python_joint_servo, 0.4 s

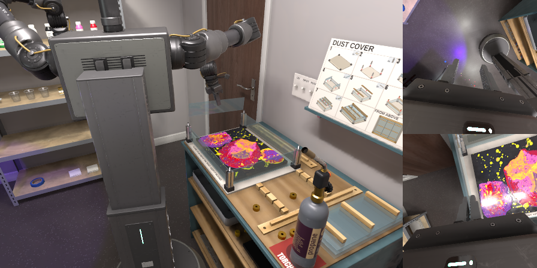R joints 100 53 -125 120 -76 -17 51, 426 -433 1049, 7 -26 -96, -97 -26 0, 4. L joints 142 38 -130 119 -67 32 -53, 452 300 1304, 0 0 -100, -60 -80 0, 50. Torso joints 918. Base. Camera -890 -154 1588, 87 -12 -48, -15 -99 -3
right.servo_j([1.754, 0.922, -2.178, 2.090, -1.325, -0.301, 0.888])
right.gripper.move(0.004)
left.servo_j([2.476, 0.657, -2.273, 2.074, -1.174, 0.559, -0.933])
left.gripper.move(0.050)
torso.move(0.918)
base.move(0.000, 0.000, 0.000)

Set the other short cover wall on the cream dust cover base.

right.servo_j([1.694, 0.913, -2.181, 2.046, -1.283, -0.341, 0.859])
right.gripper.move(0.000)
left.servo_j([2.477, 0.657, -2.272, 2.075, -1.174, 0.559, -0.931])
